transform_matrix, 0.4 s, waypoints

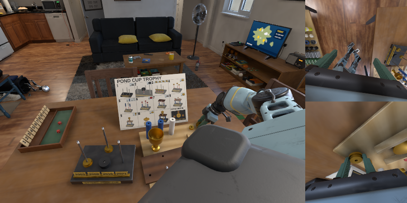R 358 -712 780, 37 22 -90, -50 86 0, 38. L 298 261 1199, 0 1 -100, 64 -77 -1, 110. Base. Head -46 37. Camera 123 -63 1415, 56 -57 -60, -72 -70 0
right matrix: -0.780 -0.502 0.374 0.358 -0.451 0.865 0.221 -0.712 -0.434 0.003 -0.901 0.780; gripper: 0.038
left matrix: 0.767 0.641 0.000 0.298 0.641 -0.767 0.011 0.261 0.007 -0.008 -1.000 1.199; gripper: 0.110
base: 0.000 0.000 0.000
head: -0.800 0.641

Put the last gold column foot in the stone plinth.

right matrix: -0.507 -0.827 0.244 0.388 -0.742 0.563 0.364 -0.598 -0.438 0.004 -0.899 0.872; gripper: 0.028
left matrix: 0.767 0.641 0.000 0.298 0.641 -0.767 0.010 0.261 0.007 -0.008 -1.000 1.200
